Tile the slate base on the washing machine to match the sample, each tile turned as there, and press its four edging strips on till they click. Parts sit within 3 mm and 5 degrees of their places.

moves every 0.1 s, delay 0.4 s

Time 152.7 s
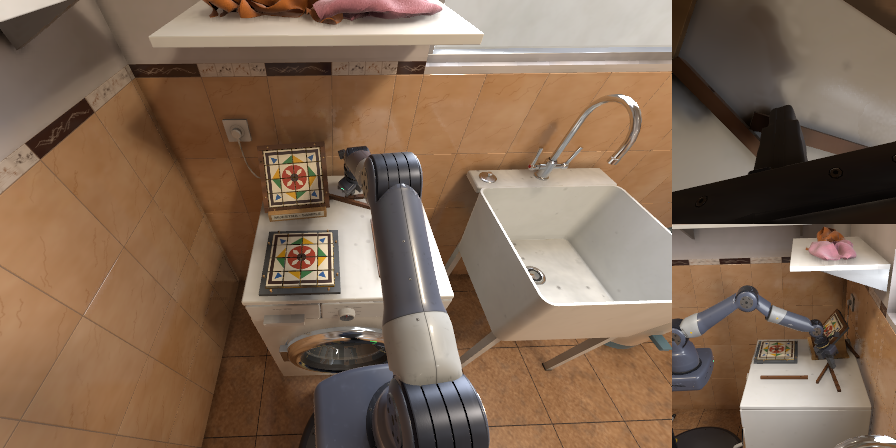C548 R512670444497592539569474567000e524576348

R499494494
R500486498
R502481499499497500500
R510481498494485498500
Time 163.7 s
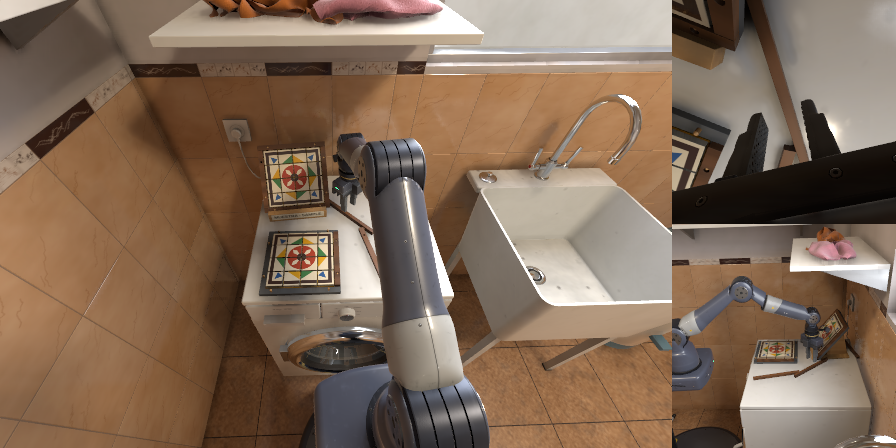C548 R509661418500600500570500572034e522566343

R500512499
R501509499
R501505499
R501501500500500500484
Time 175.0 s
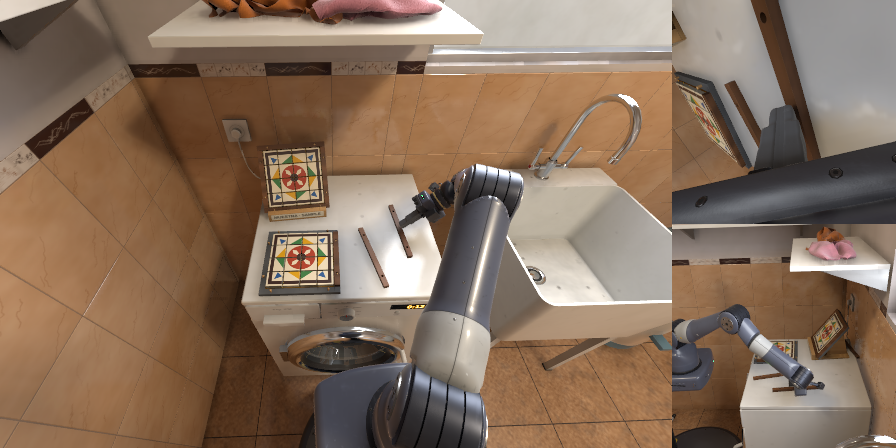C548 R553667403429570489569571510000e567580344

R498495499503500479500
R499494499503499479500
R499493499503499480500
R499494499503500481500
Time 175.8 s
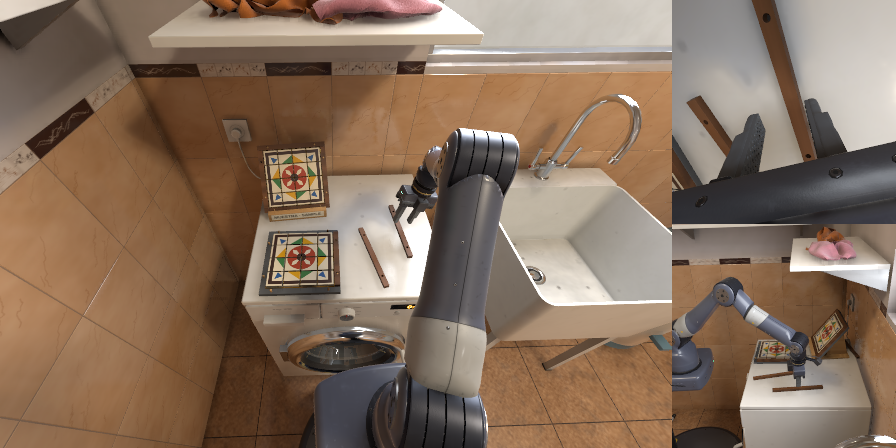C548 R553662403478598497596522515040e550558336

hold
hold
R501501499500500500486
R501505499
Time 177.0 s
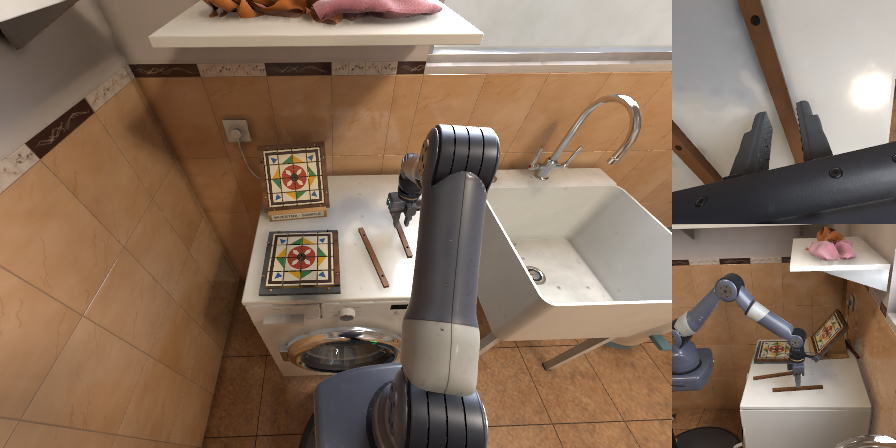C548 R552668403500600500599500515026e544558337

hold
hold
hold
R501498499
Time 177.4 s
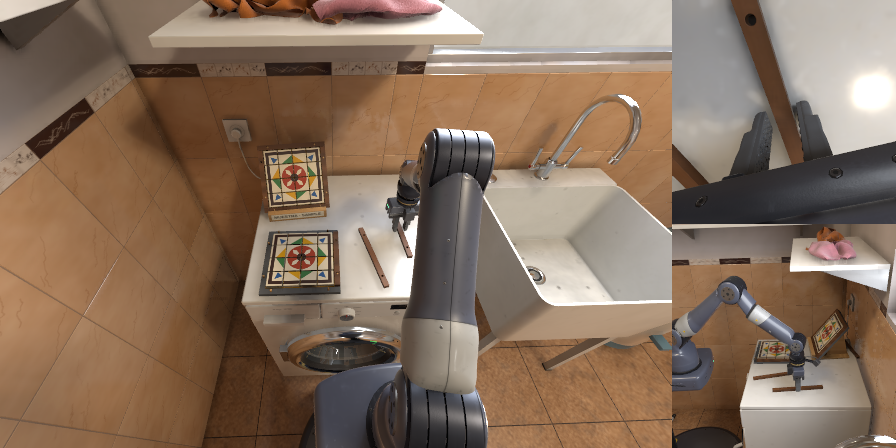C548 R552673403500600500599500515026e544560339

R501491499500500500494
R499482498
R491472492500496500500
R480469485500490500500
R467479476500482500500
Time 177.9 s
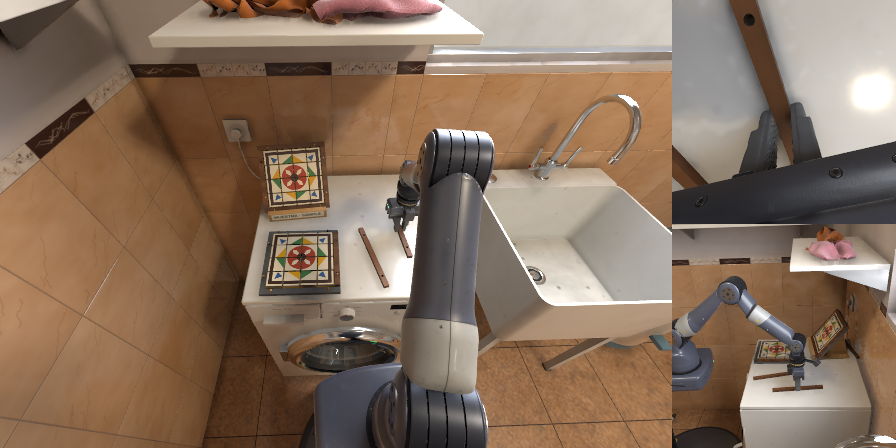C548 R552673403500600500599500515015e544560339

R457492468500477500500
R452499463500475500500
R452499463500474500500
R453499464500474500500
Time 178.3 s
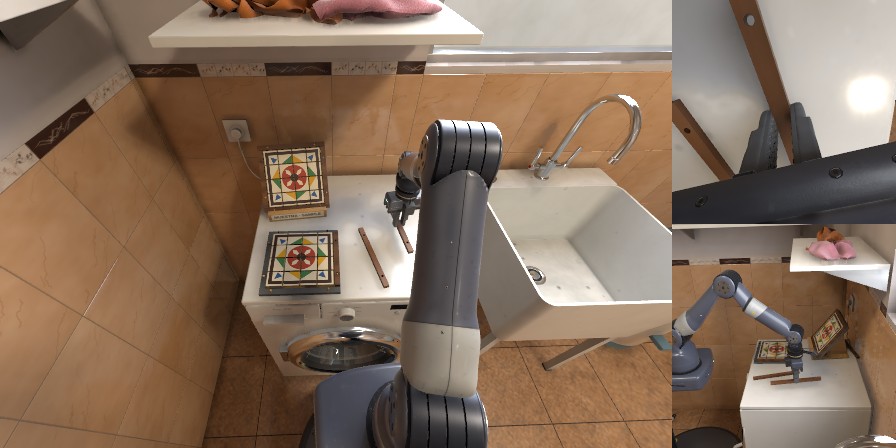C548 R548663400500600500598500521015e541553333

R452499464499474501500
R453499464499475501500
R453499464500475501500
R453500464500475500500
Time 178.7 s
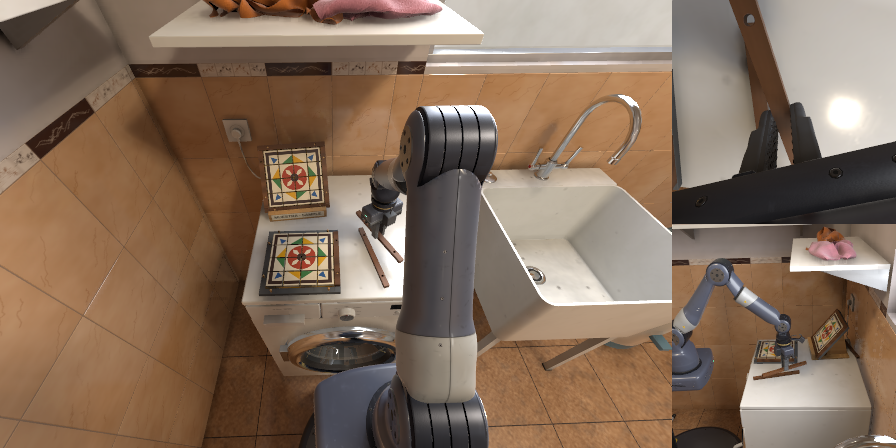C548 R529661386501600500583499555015e532544324

R452500464500475500500
R453499465499475501500
R453499465499474501500
R454500465500475501500
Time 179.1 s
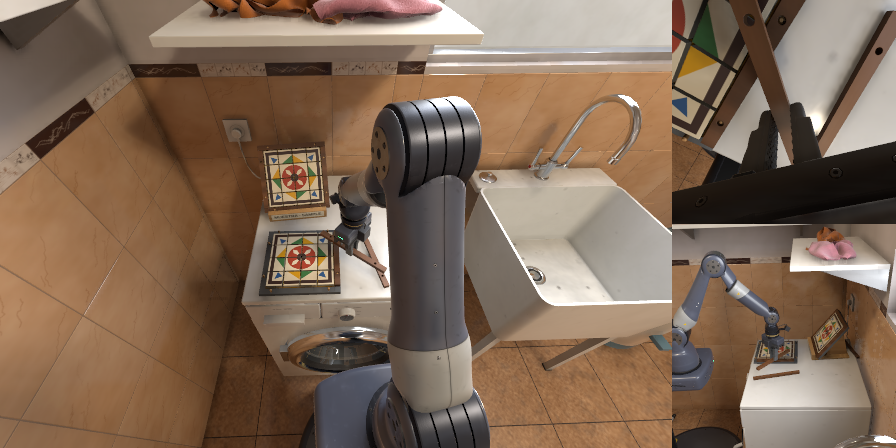C548 R508661370500600500556500583015e522539316

R459500469500478501500
R471505478499485500500
R486510489499492500500
R496508497
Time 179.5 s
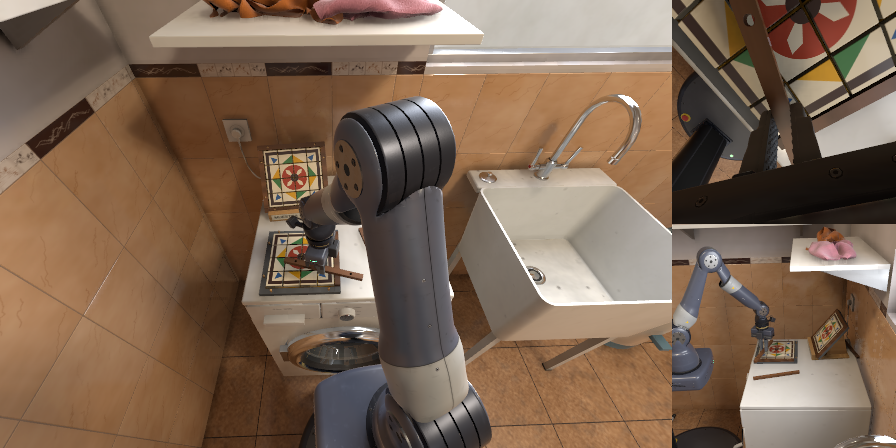C548 R487661355501600500520500598015e512536308

hold
R501499500
hold
hold
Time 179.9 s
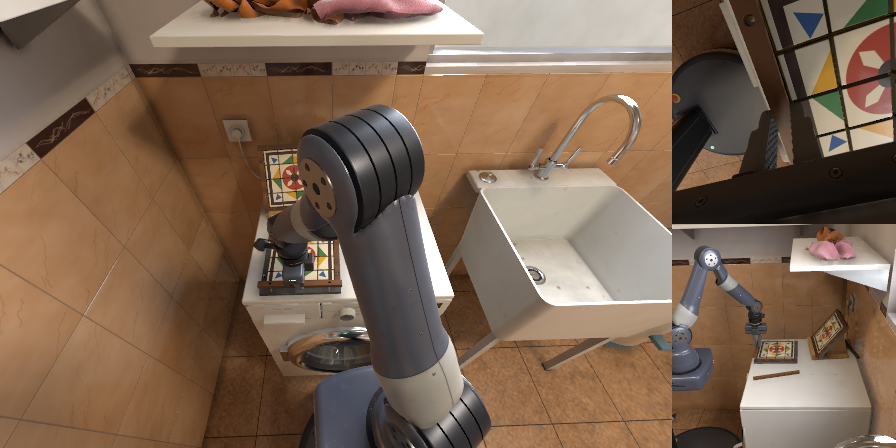C548 R474663345501600500497500600015e505537305

hold
hold
R502500500
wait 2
R501499500
hold
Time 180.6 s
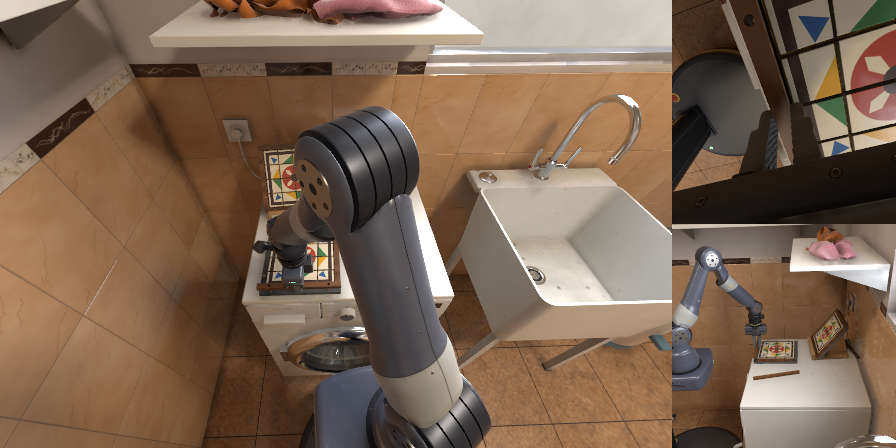C548 R473664345501600499496501600015e504537305

R501501500
R501504499
R501505499
R500505499
R500504499
R501503499
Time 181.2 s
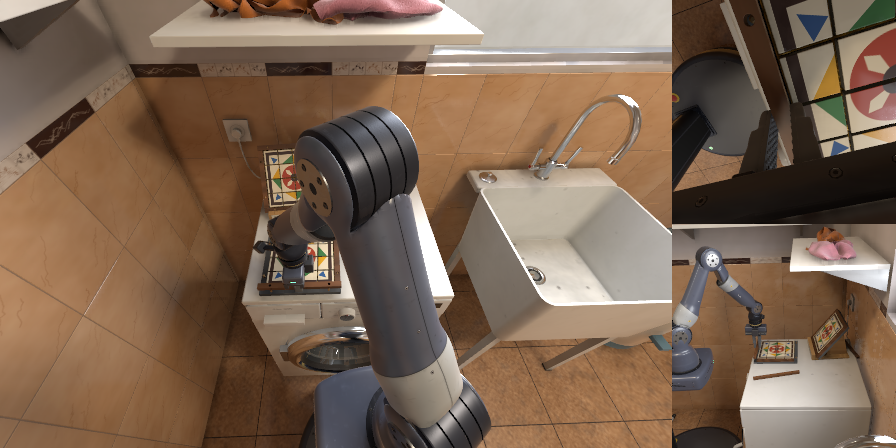C548 R474665345501600499496501600015e504537306

R501501500500500501510
R501500500500500501508
hold
hold
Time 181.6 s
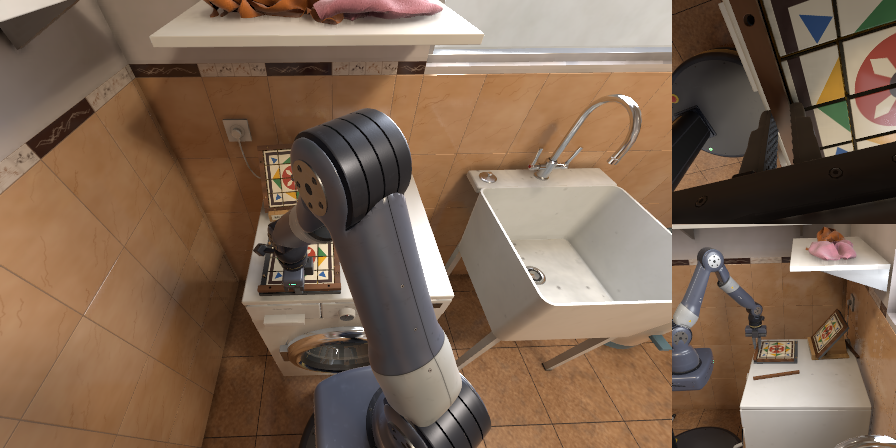C548 R474667345501600499496501600015e503539307

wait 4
R501496500
R501492500
R501491499500500500477
hold
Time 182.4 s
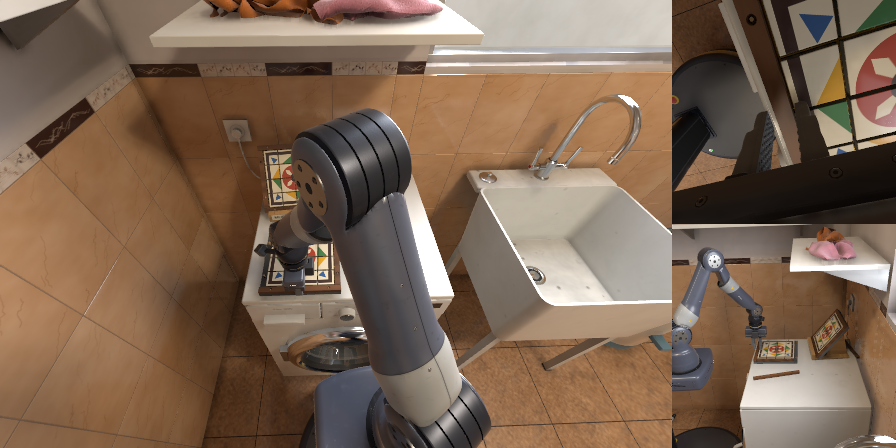C548 R474667345500600499496501600023e503539307

hold
hold
hold
hold
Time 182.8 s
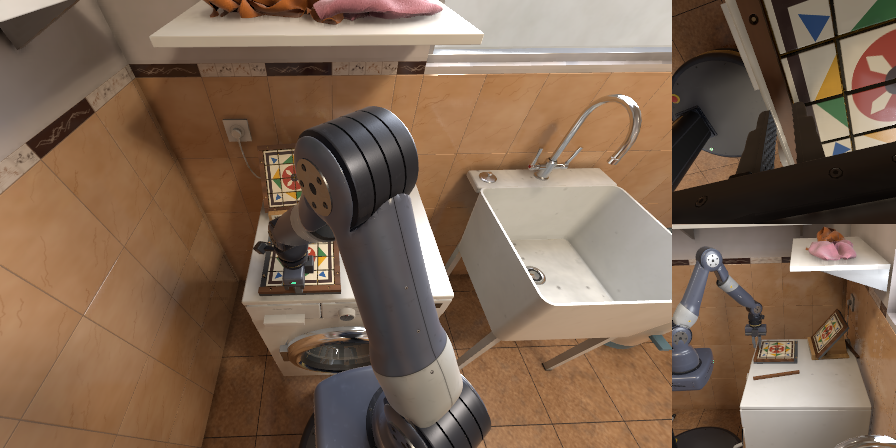C548 R474665345500600499496501600014e504538306

R501501500
R501503500
R501505500501500500500
R501505500
R501504500
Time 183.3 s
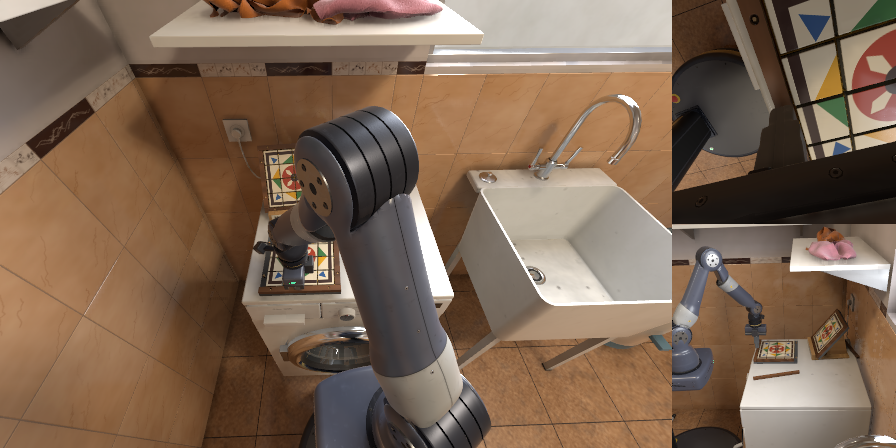C548 R474665345500600499496501600000e504537306

hold
hold
hold
R501501499
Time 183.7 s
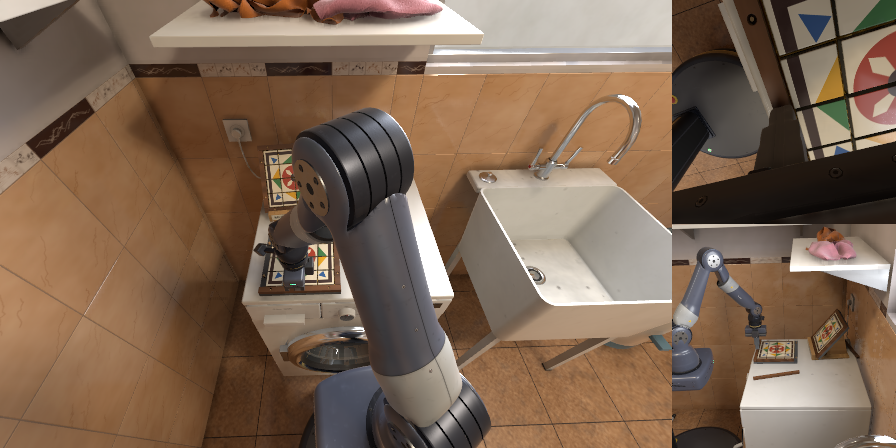C548 R474667345500600500496500600000e503538307

R501502499
hold
hold
R501505499
R501508499
R501511499
R501514499
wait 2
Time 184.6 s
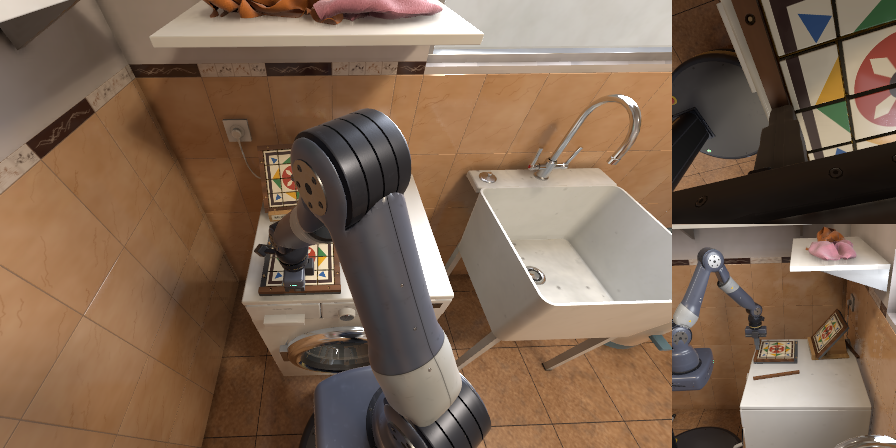C548 R474667345500600500496500600000e503539307

R501508499
R500502499
R495496499
R487491499500500500524
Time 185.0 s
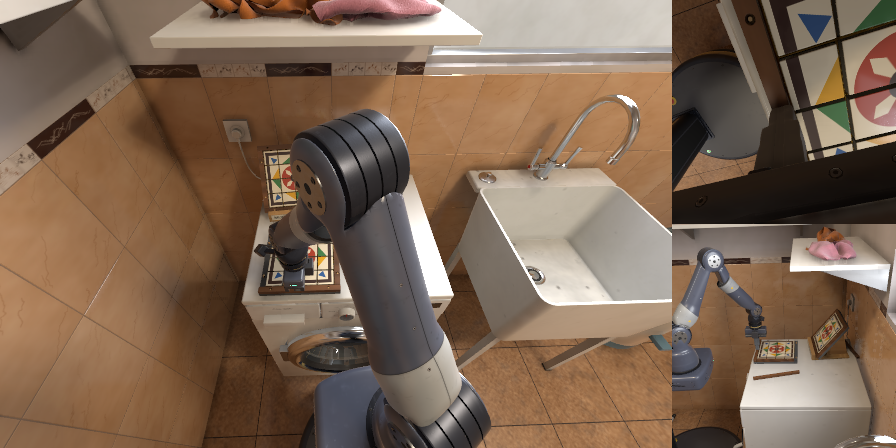C548 R473668346500600501496499600000e502539308

R472491499
R459495498
R454499498
R456499498
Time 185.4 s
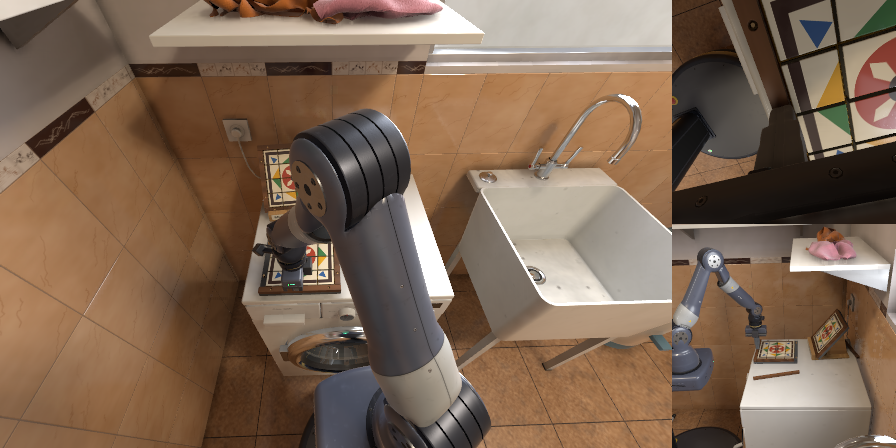C548 R472666345500600500496500600000e503539307

R468499498
R480500499
R492504500
R498507500
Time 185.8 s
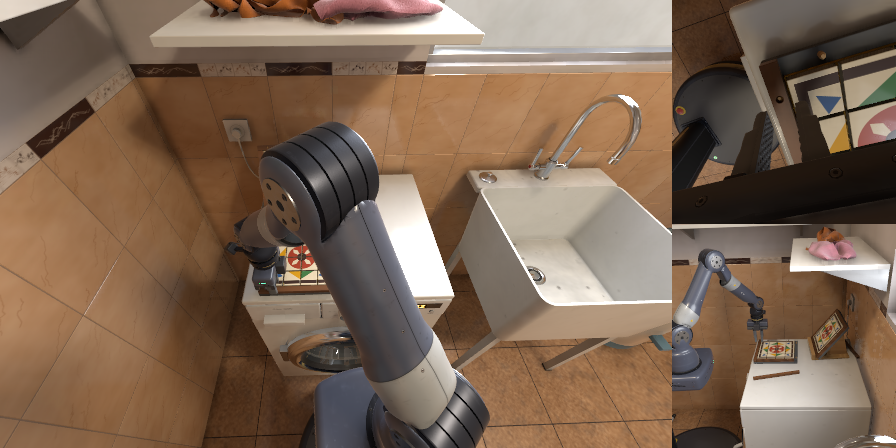C548 R454665344501600500496500600024e496541305

R501508499
R501508499
R501505500
R501502500
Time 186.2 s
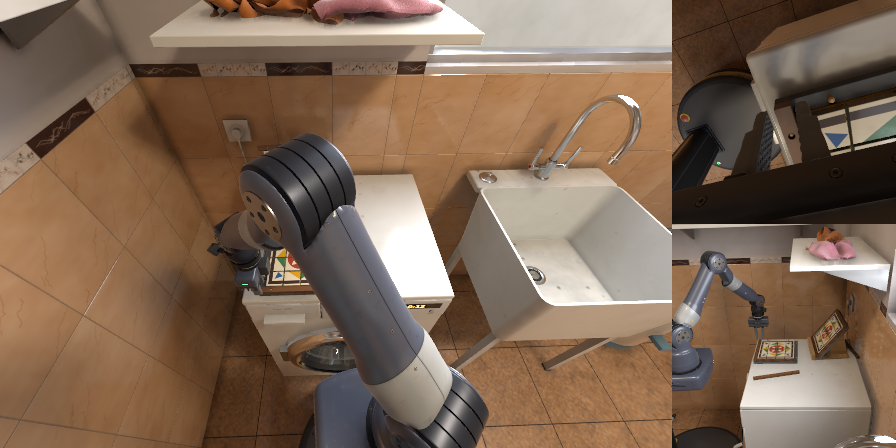C548 R446666344501600500496500600024e490545306

hold
R501500499500500501489
hold
R501499500500500500500
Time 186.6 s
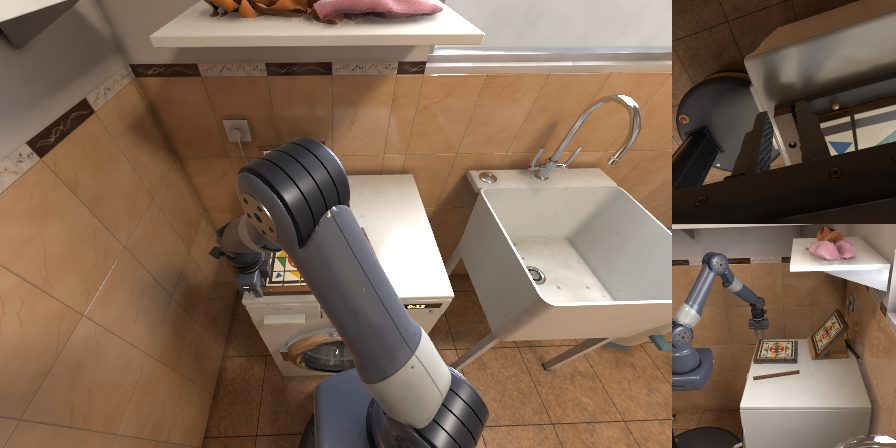C548 R446669344500600500496500600024e489546307

R501499500500500500495
hold
hold
hold
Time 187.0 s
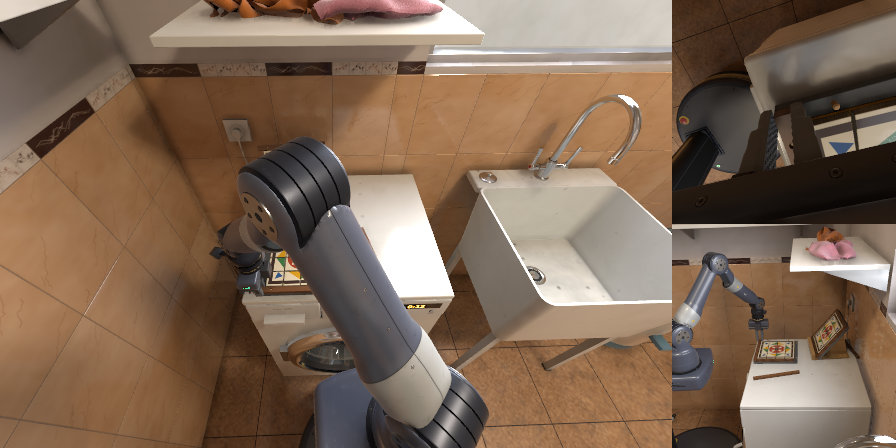C548 R446669344500600500496500600015e489546307

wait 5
R501498500
hold
R501497499
hold
hold
R501499500
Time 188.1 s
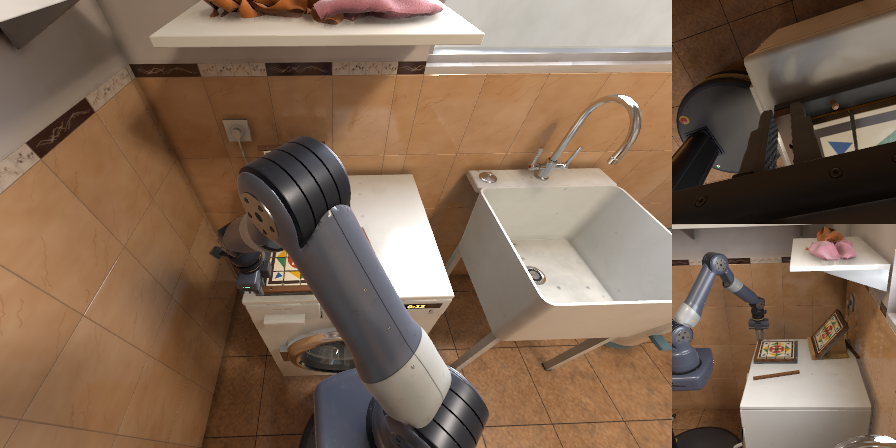C548 R446669344500600500496500600015e489546307

hold
hold
R501499500500500500492
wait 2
R501497499500500500504
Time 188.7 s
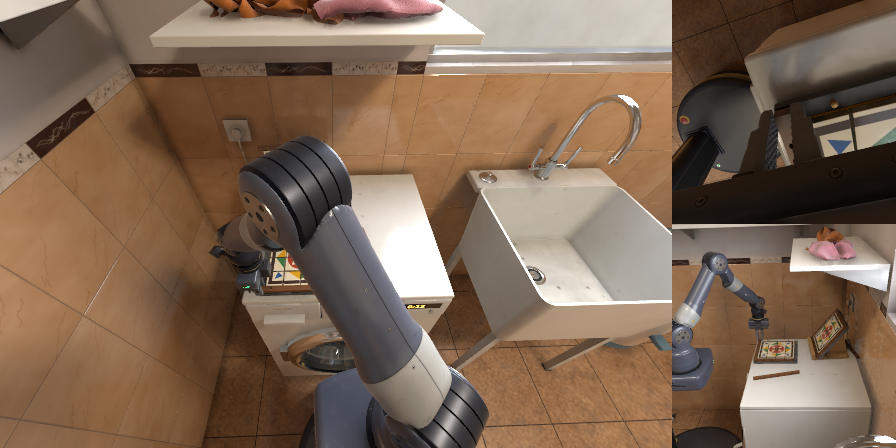C548 R446668344500600500496500600015e489546307

R501494499
R501492499
R501493500
R501495500
hold
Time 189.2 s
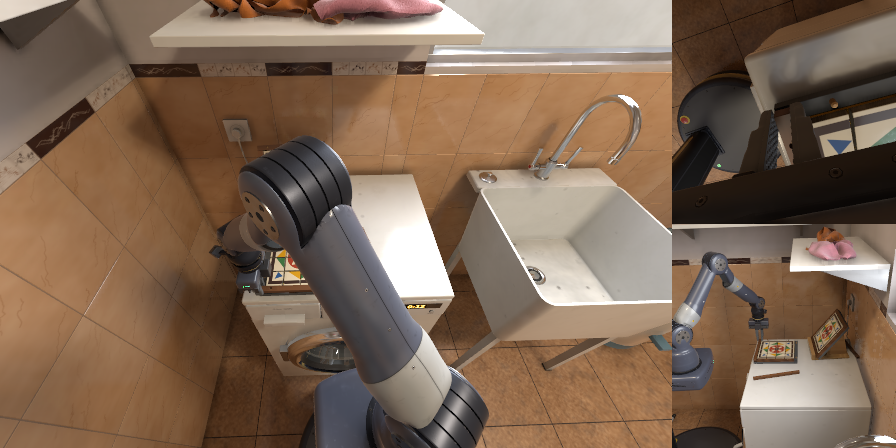C548 R446668344500600500496500600015e489546307

hold
hold
R501501499
R501503499
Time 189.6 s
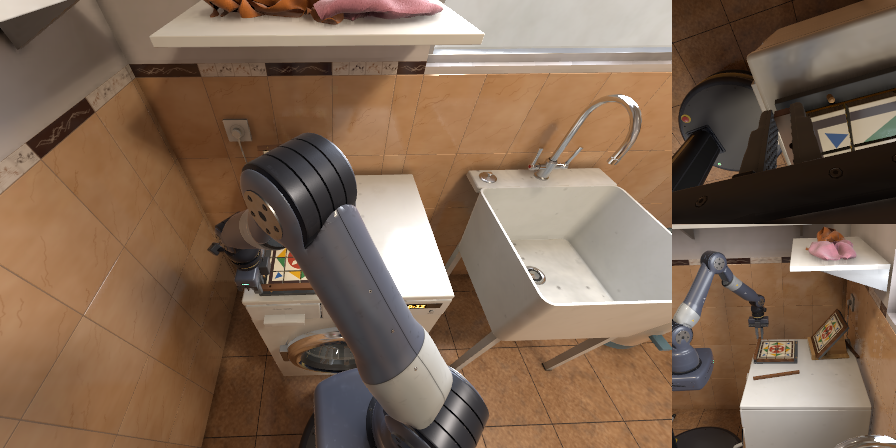C548 R446665344500600500496500600015e490544306

R501504500
R501504500
R501504500
R501504499
hold
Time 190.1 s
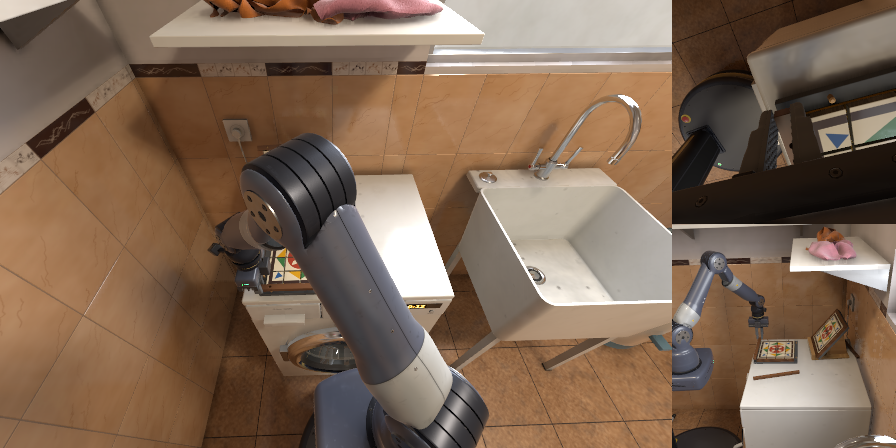C548 R446666344500600500496500600015e490545306

hold
hold
R501499500500500500510
R501499500500500500509
